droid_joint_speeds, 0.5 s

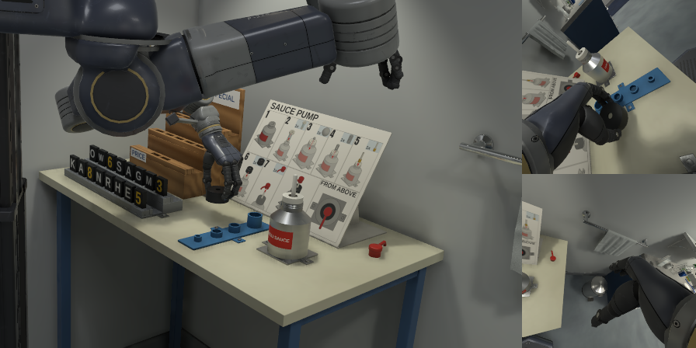R joints 2 111 -73 79 71 -102 73, 490 63 436, 0 0 -100, 100 0 0, 96, tips 15 -12 123, 21 106 124, 4 106 125, -13 107 122, -28 104 102. L joints 103 57 -81 77 92 -86 -84, 333 478 86, 0 0 -100, -58 81 0, 50, tips 15 -12 124, 24 -77 125, 6 -77 125, -9 -40 60, -21 -40 54. Torso joints 629. Base. Camera 68 -1006 589, 23 93 -29, 97 -22 8

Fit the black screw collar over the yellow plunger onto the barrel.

[0.00, 0.00, 0.00, 0.00, 0.00, 0.00, 0.00, 0.00, 0.000, 0.000, 0.000, 0.000, 0.000, 0.000, 0.000, 0.000, 0.000, 0.000, 0.000, 0.000, 0.000, 0.000, 0.000, 0.06, -0.54, 0.42, 0.86, -0.95, 0.02, 1.59, 0.63, 0.000, 0.000, 0.000, 0.000, 0.000, 0.000, 0.000, 0.000, 0.000, -0.002, -0.003, -0.004, -0.001, -0.003, -0.004, 0.000, 0.000, 0.000, 0.000]
